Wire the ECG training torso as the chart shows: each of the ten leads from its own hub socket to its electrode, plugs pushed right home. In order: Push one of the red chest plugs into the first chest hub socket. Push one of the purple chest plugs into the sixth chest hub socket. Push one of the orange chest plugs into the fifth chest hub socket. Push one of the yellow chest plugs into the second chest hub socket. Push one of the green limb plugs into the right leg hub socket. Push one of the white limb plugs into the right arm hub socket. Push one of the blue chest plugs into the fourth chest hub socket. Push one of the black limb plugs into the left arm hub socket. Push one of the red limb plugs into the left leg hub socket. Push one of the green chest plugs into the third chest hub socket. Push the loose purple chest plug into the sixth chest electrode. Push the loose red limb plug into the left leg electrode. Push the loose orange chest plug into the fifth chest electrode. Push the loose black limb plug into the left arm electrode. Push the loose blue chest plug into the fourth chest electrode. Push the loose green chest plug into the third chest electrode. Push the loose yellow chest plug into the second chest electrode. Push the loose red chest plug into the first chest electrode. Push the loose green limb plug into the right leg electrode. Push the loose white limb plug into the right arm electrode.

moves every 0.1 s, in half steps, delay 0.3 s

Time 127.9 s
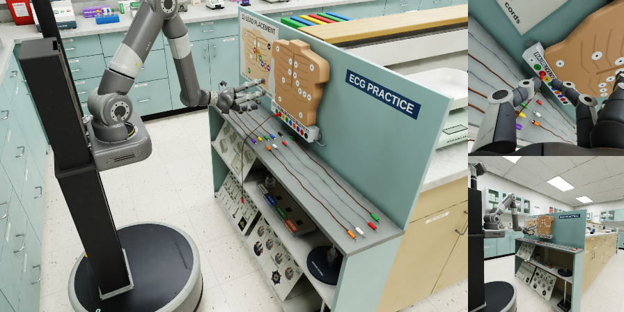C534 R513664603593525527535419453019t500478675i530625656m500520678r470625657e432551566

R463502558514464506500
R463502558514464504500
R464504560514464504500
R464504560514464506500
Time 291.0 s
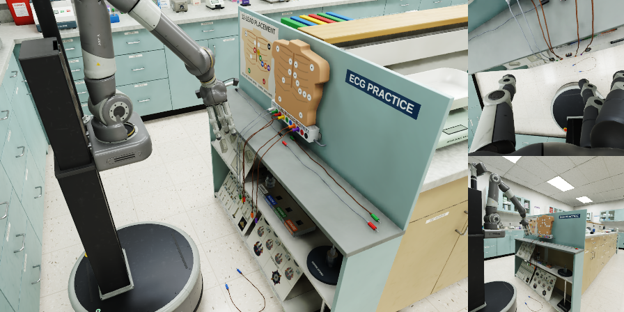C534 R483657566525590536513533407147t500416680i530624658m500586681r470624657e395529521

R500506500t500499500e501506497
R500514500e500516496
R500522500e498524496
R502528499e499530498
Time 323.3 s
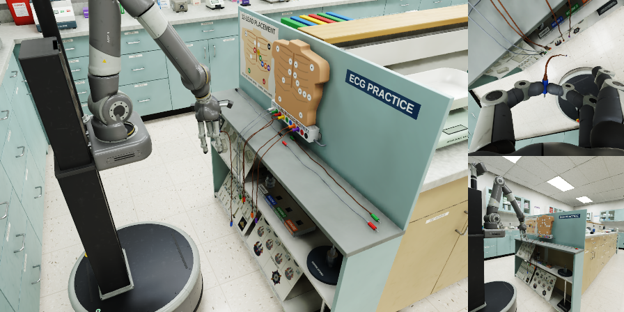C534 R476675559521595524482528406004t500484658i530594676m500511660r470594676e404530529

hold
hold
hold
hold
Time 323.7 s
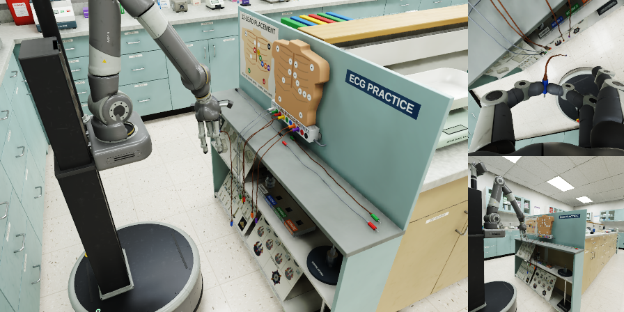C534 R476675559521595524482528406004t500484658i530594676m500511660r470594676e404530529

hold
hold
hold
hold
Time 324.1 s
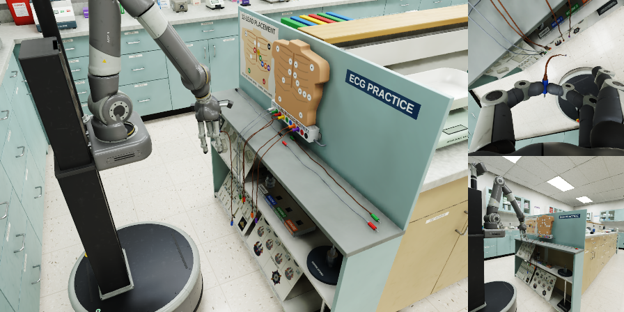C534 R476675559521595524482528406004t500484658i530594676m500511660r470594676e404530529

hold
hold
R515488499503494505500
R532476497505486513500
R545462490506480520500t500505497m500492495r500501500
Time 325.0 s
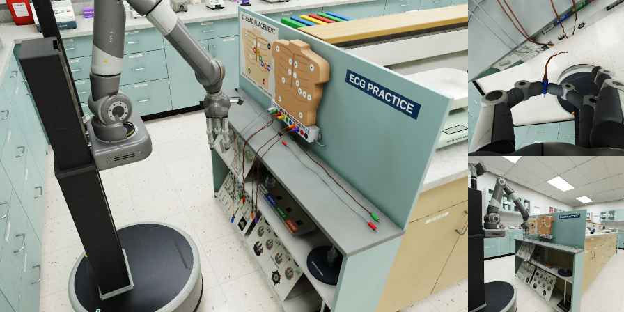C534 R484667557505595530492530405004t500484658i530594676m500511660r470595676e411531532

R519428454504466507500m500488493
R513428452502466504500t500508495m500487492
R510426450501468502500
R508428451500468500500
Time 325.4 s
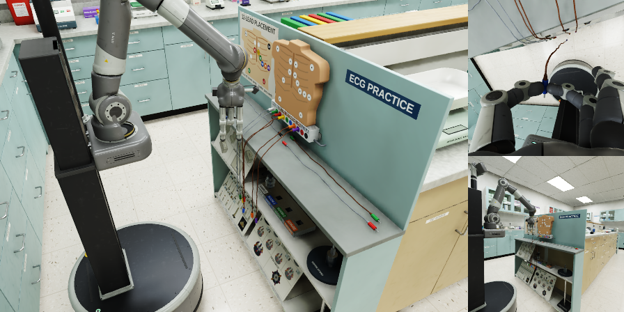C534 R490651548490594531514533407004t500484658i530594676m500511660r470595676e414532531

R507428449499468498500
R505426450498468496500
R503426451498468496500
R504428452497468495500
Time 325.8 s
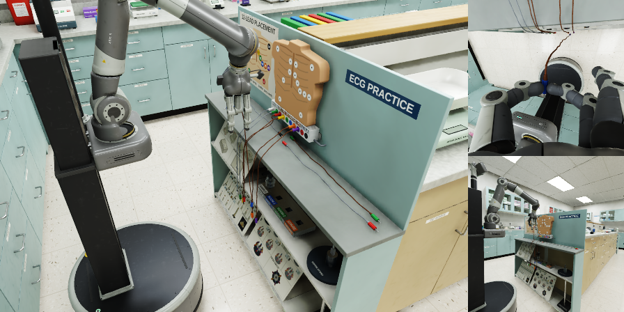C534 R492635537484595528536532413004t500484658i530594676m500511660r470595676e412531527

R507428453496468493500
R508424455495468491500
R510424454494466489500
R512426458492466489500
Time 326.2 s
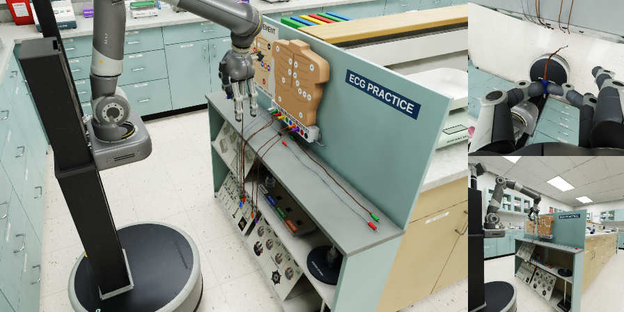C534 R493619526483596522558528423004t500484658i530594676m500511660r470595676e409531525

R515428460492466489500
R521430466493466488500
R525436474493466486500
R527440479491466487500
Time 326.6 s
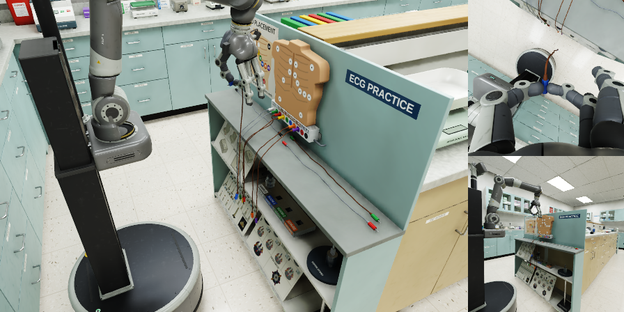C534 R496602516488598514578518440004t500484658i530594676m500511660r470595676e407530523

R531440481491466487500
R537444485490468485500
R540450490490468485500
R546454498490468485500
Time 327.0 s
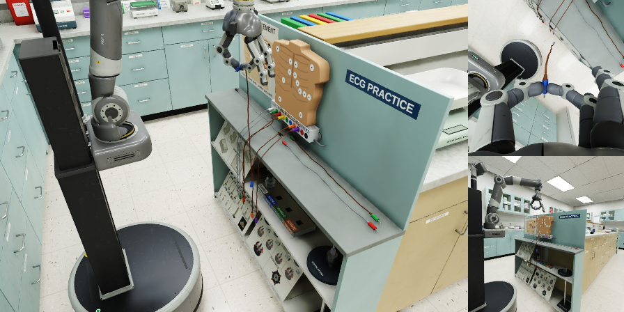C534 R503586510497600504593504465004t500484658i530594676m500511660r470595676e408530523

R554456503492468484500
R556458504492468484500
R557460506491468482500
R566466513492468481500
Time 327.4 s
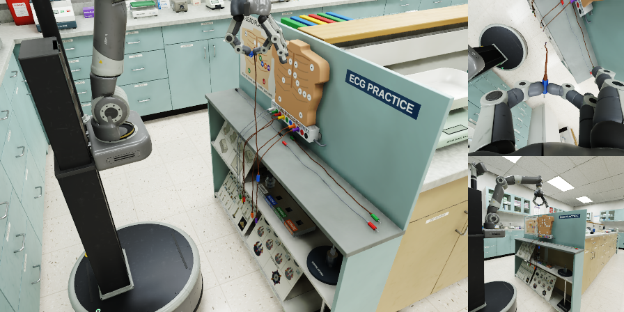C534 R513577510507600499599493486004t500484658i530594676m500511660r470595676e413531525

R573470518494470480500
R577476523497470481500
R578480524497470481500
R578482524496472480500
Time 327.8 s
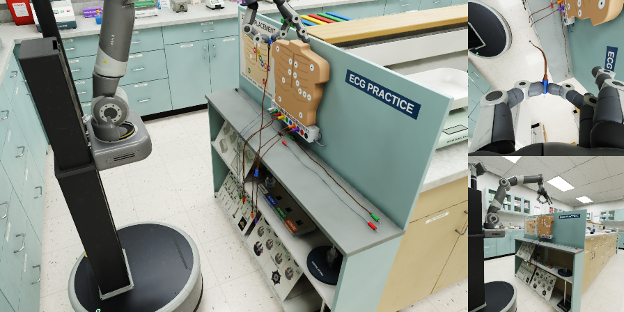C534 R528569512521598496597480511004t500484658i530594676m500511660r470595676e420534527

R577482525499472480500
R563484521498478483500
R549492515500484487500
R525512509501490493500
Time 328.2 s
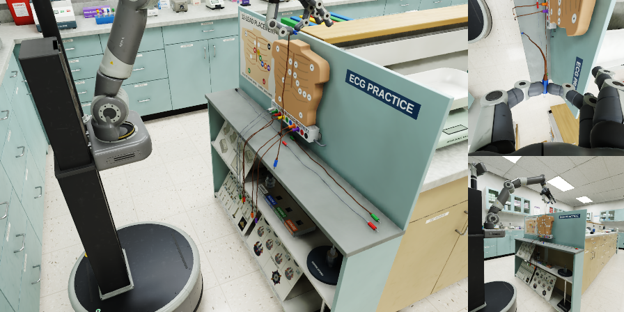C534 R545565518534594500589468533004t500484658i530594676m500511660r470595676e431538527

R508538498
R503562494501500497500t500507496m500488493r500499500
R503576492t500508495m500487492
R508580480500500500500m500486492
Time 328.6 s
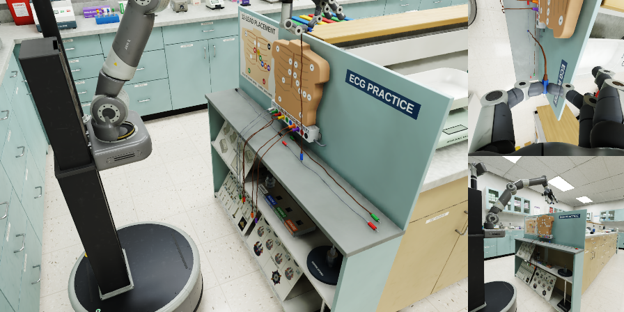C534 R552568520538592503584464541004t500484658i530594676m500511660r470595676e433539527

R513578468499500503500
R516576458497502504500r500501500
R517572455t500507496m500488493
R518568452499500503500t500508495m500487492
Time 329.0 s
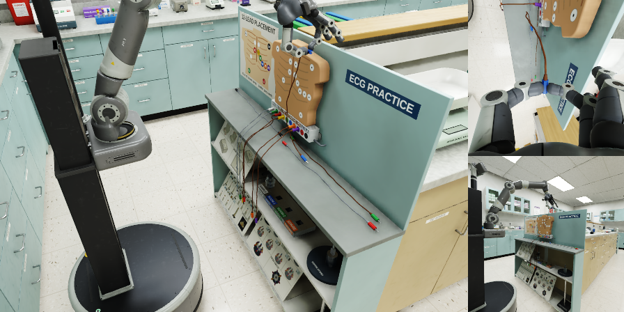C534 R554587514538593502584465541004t500484658i530594676m500511660r470594676e431538527

R518568452497500504500
R520570451497500504500t500506497m500490494r500499500
R519570454497500504500t500505497m500491495e536522495
R518568452497500504500t500504498i500499500m500493496e537524494
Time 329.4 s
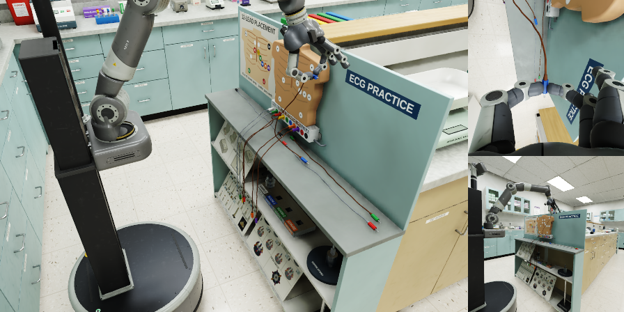C534 R558601505535594501585467541004t500484658i530594676m500511660r470595676e437541525

R519568454497500504500e537524489
R520570451497500504500
R519570454499500503500i500501500
R517572455499500503500
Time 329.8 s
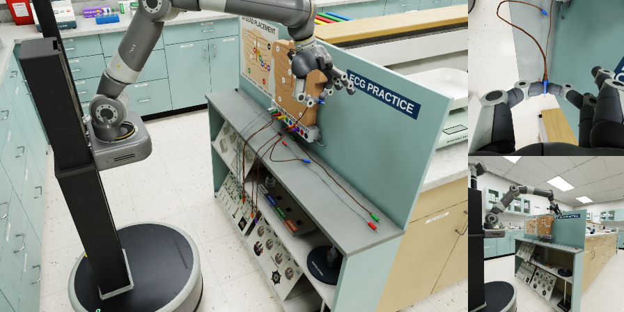C534 R562617495532595499586471541004t500484658i530593677m500511660r470594676e445546522

R513572457499500503500t500505497m500492495r500501500
R513572457496500502500m500491495
R513572457496500502500t500506497m500489494
R514572459499500503500t500507496m500488493
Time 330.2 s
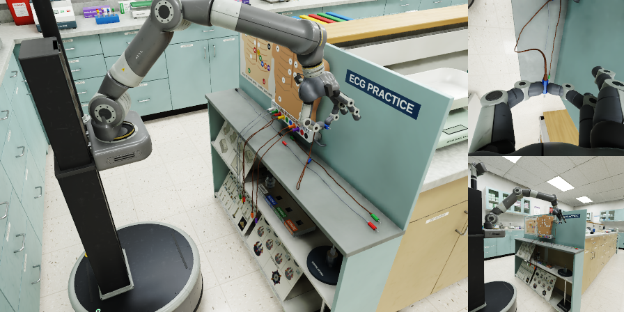C534 R566633485529596499587474542004t500484658i530595676m500511660r470594676e454553518

R513574457499500503500t500508495m500487492
R513574457t500507496m500488493
R514572459498500501500t500508495m500487492
R512572458497500504500
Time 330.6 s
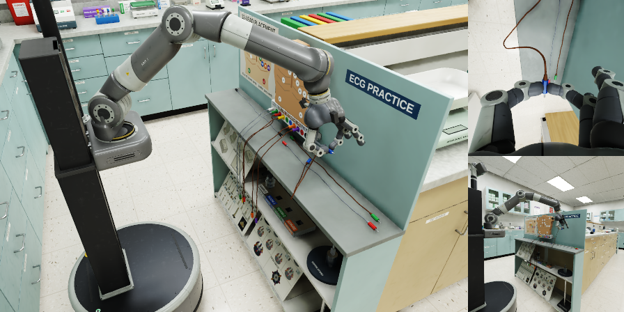C534 R569649475526596498588477542004t500484658i530594676m500511660r470595676e461561513

R512574458t500507496m500488493r500499500
R513574457498500501500t500508496m500487492
R514572459496500502500t500507496m500488493
R514572459t500508495m500487492
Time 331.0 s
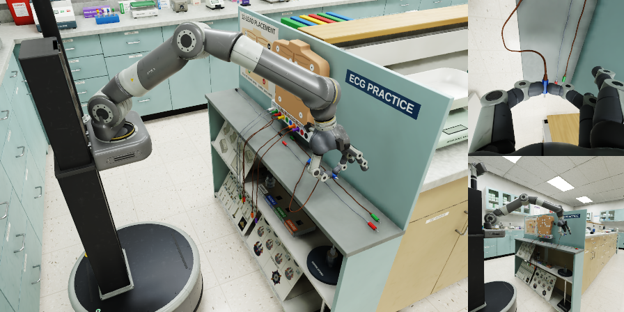C534 R572666465524597497588480542004t500484658i530594676m500511660r470595676e469572507

R513570459499500503500
R510558463
R508544473t500507496m500488493
R507532478t500505497i500499500m500492495
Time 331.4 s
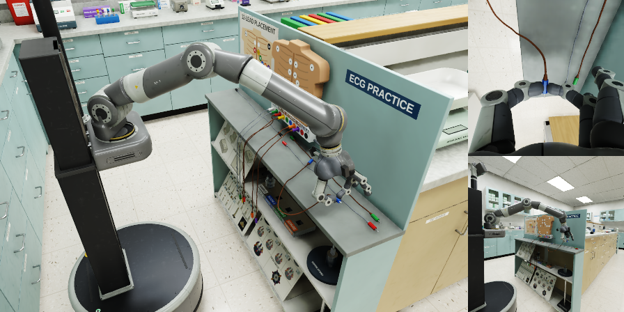C534 R575682456521598495589483543004t500484658i530594676m500511660r470594676e475586501

R507524483t500504498m500493496
R505524484
R507524483i500501500
R507524483
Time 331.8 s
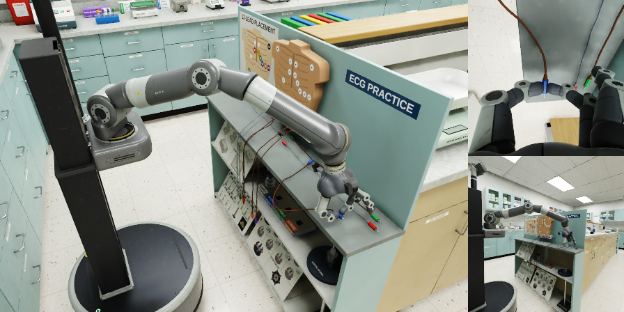C534 R577690451521598495589483543004t500484658i530593677m500511660r470594676e477594496

R507524483
R505522484
R503520485
R503512492
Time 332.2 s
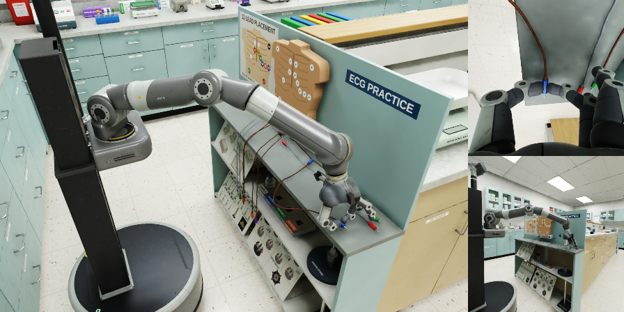C534 R578696447521598495589483543004t500484658i530595676m500511660r470594676e479601493

Rt500505497
R500504500498502501500t500506497m500491496
Rt500507496m500490494
Rm500489494
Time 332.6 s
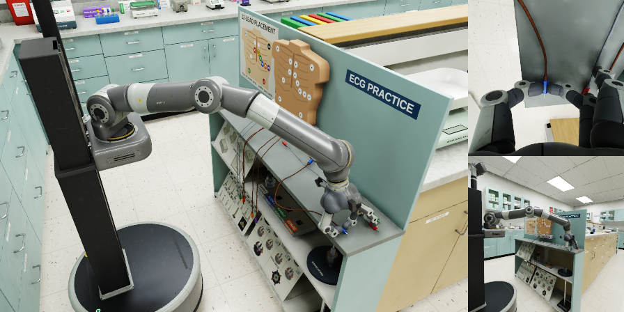C534 R579698445522597496589482543004t500484658i530595676m500511660r470595676e479604491

Rt500508495m500487493
Rt500509495m500486492
hold
hold
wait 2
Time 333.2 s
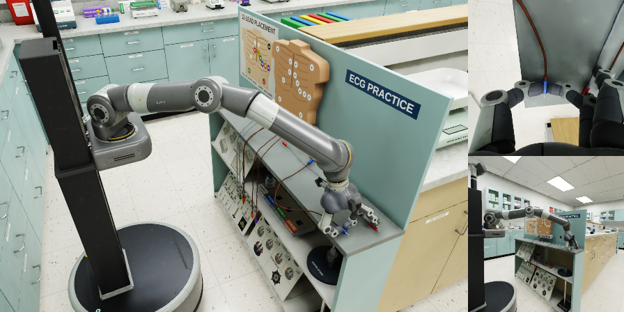C534 R579698445522597495589482542004t500484658i530595676m500511660r470595676e479604492

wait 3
R498504501499500503500i500501499m500487492r500501500
Rt500504496i500510495m500494495r500510496
Rt500495500i500520488m500505499r500520489
R500502500t500491501i500525483m500511500r500522486
R500500500t500490502i500518487m500512501r500519486
Rt500493500i500510492m500508501r500512490
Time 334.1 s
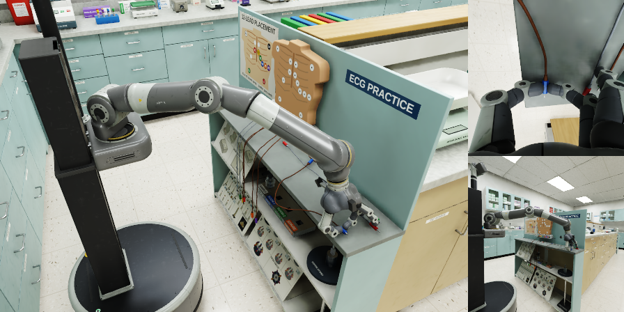C534 R579698445521598495589483542005t500484657i530605671m500512659r470605671e479604492

Rt500495500i500505496m500502500r500506495
Rt500496500
hold
hold
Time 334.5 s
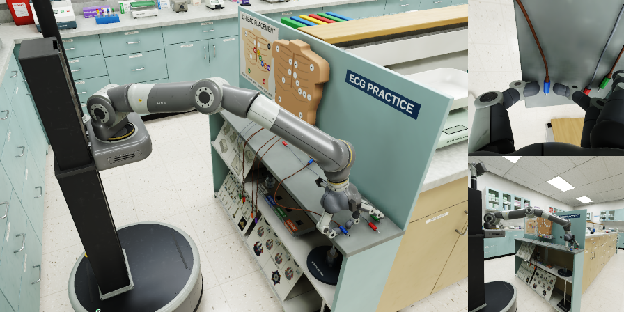C534 R579698445521598495589483542024t500476658i530623658m500523660r470624657e479605492

hold
Rt500499501
hold
R498494501t500500501
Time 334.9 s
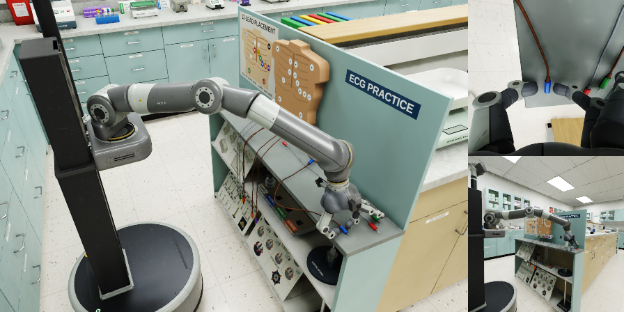C534 R579698445521598495589483542026t500474657i530624657m500523660r470625657e479605492

R497478504
R497454511t500501500
R490430516t500502500
R483412523
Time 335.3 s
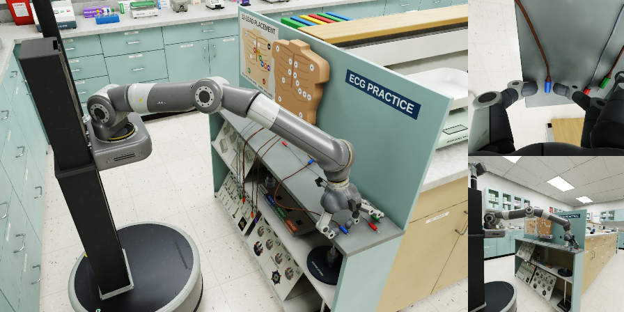C534 R578696445521598495589483542026t500473658i530624657m500523660r470625657e479603492

R466412534e474406541
R451418544e465398550
R442424549
R437430549
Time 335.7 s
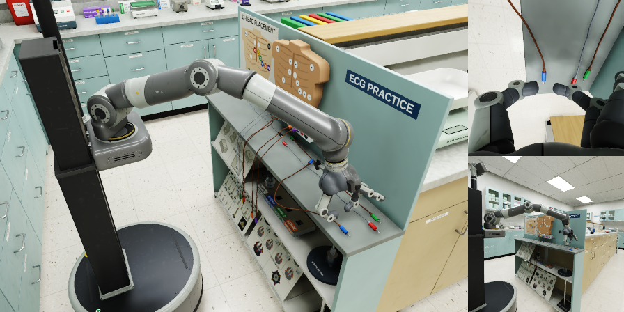C534 R573677452522597494589483543024t500475658i530624657m500523660r470625657e475586498

R436432550
R436432550
R439434548
R446440544
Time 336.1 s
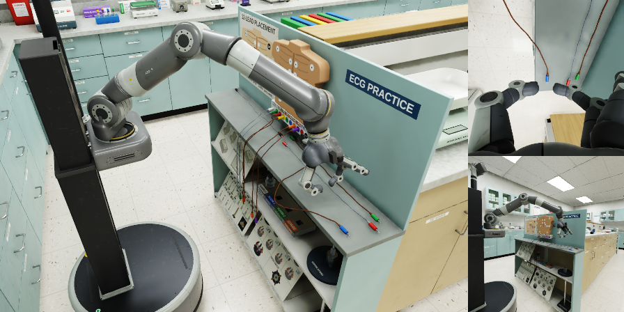C534 R561663461522597494589482543024t500475658i530624657m500523660r470625657e463564509

R459454533
R471470522
R487488509
R497498504
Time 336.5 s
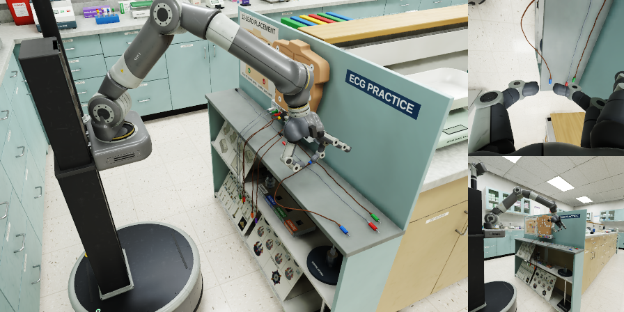C534 R549650471522597494589482543024t500475658i530624657m500523660r470625657e450550515

hold
hold
hold
Rt500499501m500501501
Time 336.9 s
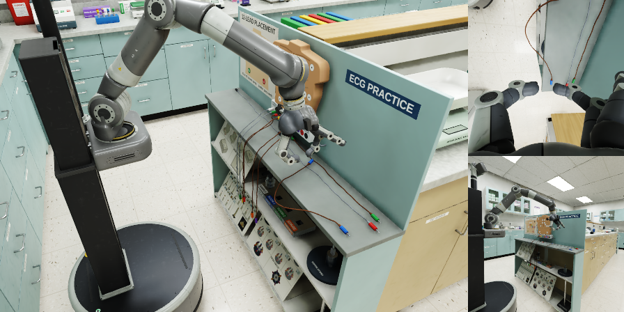C534 R547648472521598495589483542024t500475658i530624657m500523660r470625657e448549516

Rt500489510m500511509
Rt500466520m500534519
Rt500447518m500553517
Rt500445507m500549508
Rt500465500
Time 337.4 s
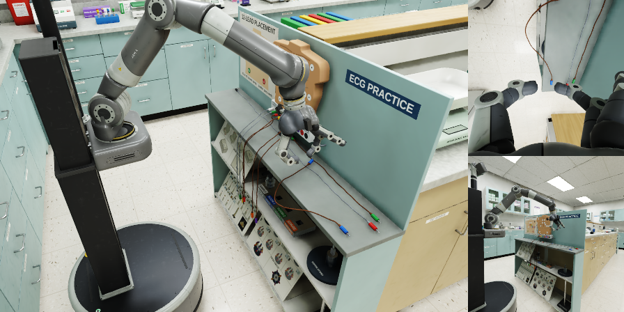C534 R547648472521598495589483542049t500464669i530624657m500536671r470625657e449549516

Rt500481497m500517498
Rt500492497
Rt500496499
R498498501t500503499m500494499
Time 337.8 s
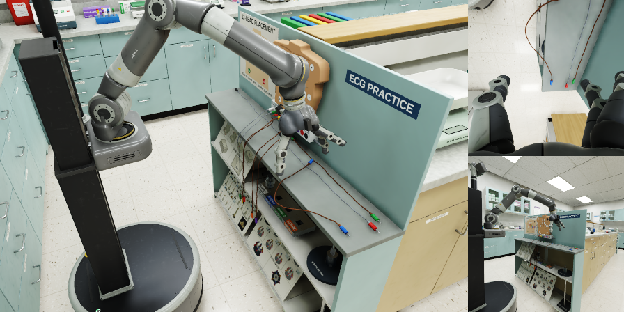C534 R547648472521598495589483542151t500411677i530624657m500586679r470625657e449549516

R494492505t500511500m500488500
R493488508m500490499
R494492505t500510499m500490499
R498500501t500507499m500489499
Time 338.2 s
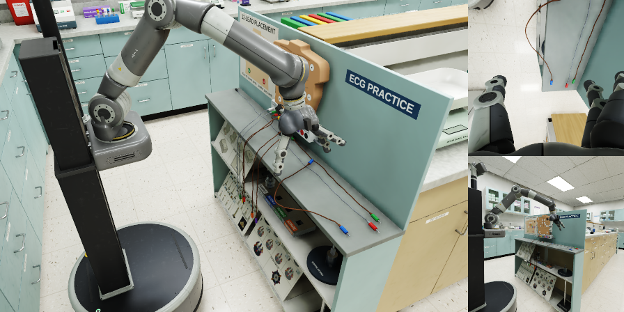C534 R547648472521598495589483542146t500414677i530624657m500583679r470625657e448548516

Rt500507499m500488500
Rt500506499m500488500
Rt500507500m500487501
Rt500508500m500488500
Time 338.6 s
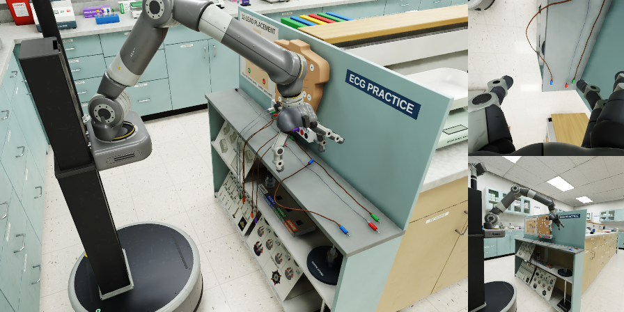C534 R546647473521598495589483542121t500424676i530624657m500569678r470625657e447548517

Rt500509500m500488500
Rt500509500m500488500
Rt500509500m500488500
Rt500509500m500488500
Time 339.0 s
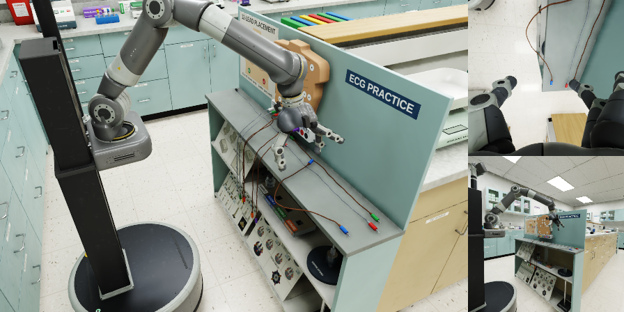C534 R546647473521598495589483542098t500433676i530624657m500554678r470625657e447548517

Rt500510500m500488500
Rt500510500m500488500
Rt500510500m500488500
Rt500511500m500488500
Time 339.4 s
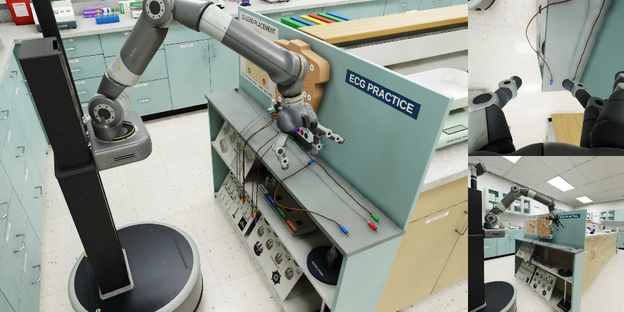C534 R546647473521598495589483542074t500443676i530624657m500539678r470625657e447548517

Rt500512500m500489500
Rt500512500m500494500
Rt500512500m500496500
Rt500512500
